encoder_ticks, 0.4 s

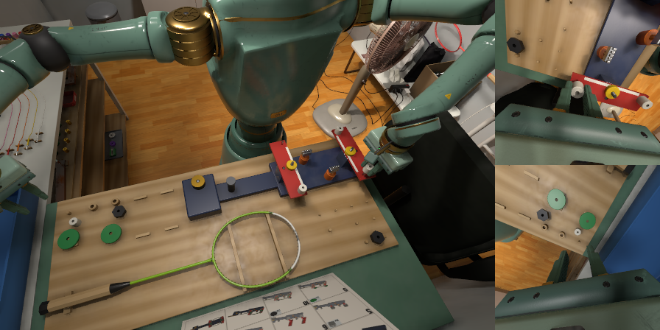R joints 102 107 -88 80 -128 114 -97, 270 -702 192, 0 1 -100, 54 -84 -1, 35. L joints 125 28 -127 111 123 -71 1, 460 138 142, 0 1 -100, -100 1 0, 21. Torso joints 268. Base. Camera 631 -325 733, -45 21 -87, 37 93 3
3212,3260,1042,2958,590,3346,950,35,3467,2367,602,3306,3446,1235,2065,21,268,0,0,2048

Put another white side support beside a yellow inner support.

3212,3260,1042,2958,590,3346,949,35,3454,2374,601,3306,3429,1247,2060,0,268,0,0,2048
